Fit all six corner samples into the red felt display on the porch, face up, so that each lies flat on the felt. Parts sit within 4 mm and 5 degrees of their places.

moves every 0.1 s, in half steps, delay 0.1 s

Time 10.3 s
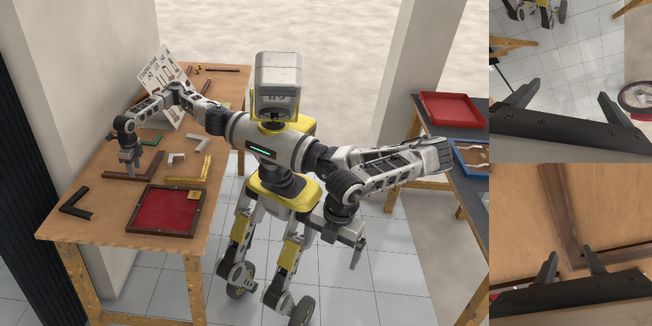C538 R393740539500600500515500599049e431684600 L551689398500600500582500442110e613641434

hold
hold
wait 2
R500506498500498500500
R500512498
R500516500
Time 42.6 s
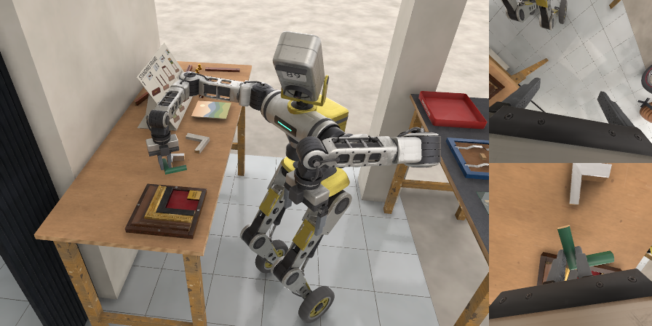C538 R427732530499600501597500526019e443676598 L538689427500600500557500418110e609641440

R549502401500548500500
R544506411498542500500
R537514426498534500500
R523528452500520500500
R512536475e502512474
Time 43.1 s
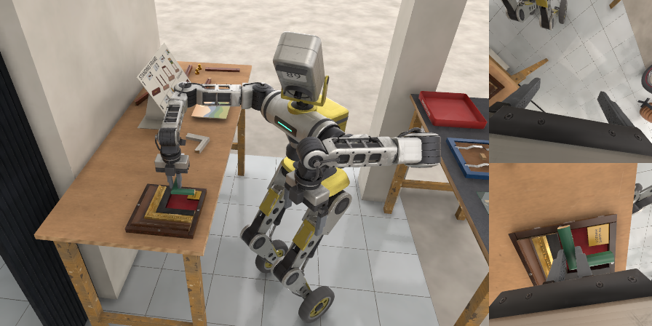C538 R439734507500600501599500488019e443678577 L538689427500600500557500418110e609641440

R503532492498500500500e500508494 Le500500500
R500520498
R500510500
hold
hold
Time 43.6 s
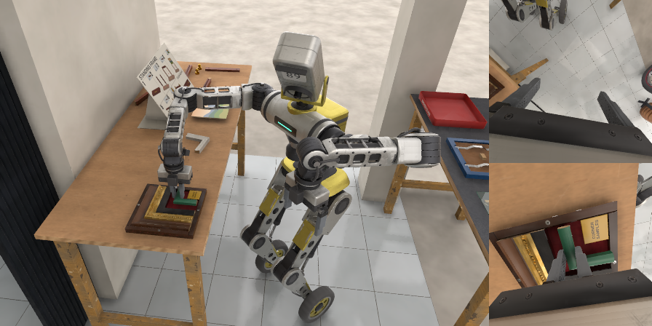C538 R440740505500600500599500487019e443679576 L538689427500600500557500418110e609641440

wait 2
R500504502
R500506502
R500510502
R500514500
R502514500
